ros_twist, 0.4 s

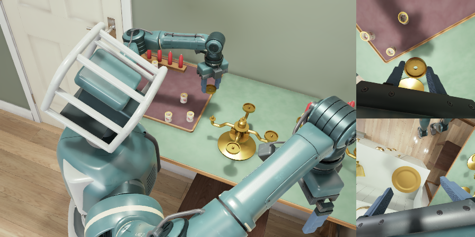R 372 -304 473, 0 0 -100, 0 100 0, 110. L 436 401 145, 2 0 -100, 97 24 2, 49. Base. Camera 58 -603 1040, 17 68 -71, 98 -20 4

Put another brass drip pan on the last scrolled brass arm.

right_twist: {linear: {x: 0.000, y: 0.000, z: 0.000}, angular: {x: 0.00, y: 0.00, z: 0.00}}
right_gripper: {position: 0.110}
left_twist: {linear: {x: -0.038, y: -0.219, z: 0.092}, angular: {x: -0.02, y: 0.00, z: 0.00}}
left_gripper: {position: 0.044}
cmd_vel: {linear: {x: 0.000, y: 0.000}, angular: {z: 0.000}}
